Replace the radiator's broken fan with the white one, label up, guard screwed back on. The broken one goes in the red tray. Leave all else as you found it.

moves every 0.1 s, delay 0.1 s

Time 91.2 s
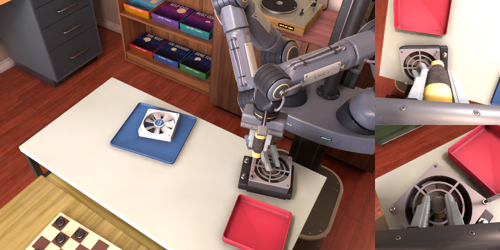C545 R568723419531577444413500451024e533620502 L550688411501600500402501518030e621621443

L502502499500442501500
L501502499500442500500
L500502501499443499500
L500502501499442499500
L501502501499446500500
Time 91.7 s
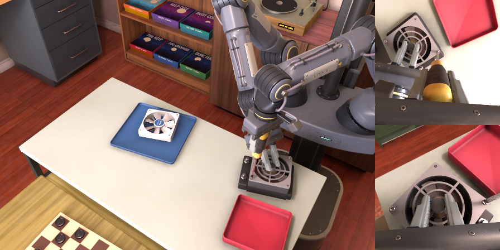C545 R568723419531577444413500451024e533620502 L550688411500600501425500433030e619621447

L501502500500465500500
L501502500500485500500
hold
hold
L502499501
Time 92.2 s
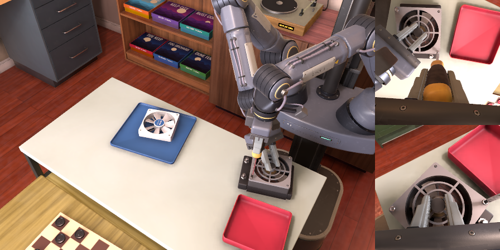C545 R568723419531577444413500451024e533620502 L549688411500600500467500405030e617622450

L503497501500503501500
L503496501500521501500
L501496501500542500500
L501498501500554500500
L501499501500556500500
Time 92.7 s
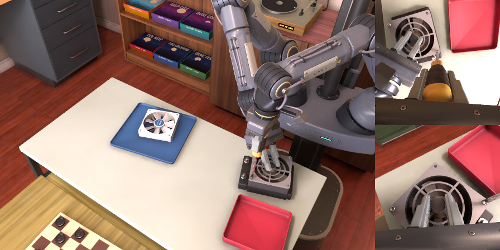C545 R568723419531577444413500451024e533620502 L550687411500600500426500432030e619621447

L502499501500556500500
L502499501500557500500
L502499499501557500500
L502499499501557500500
L503499500500556501500
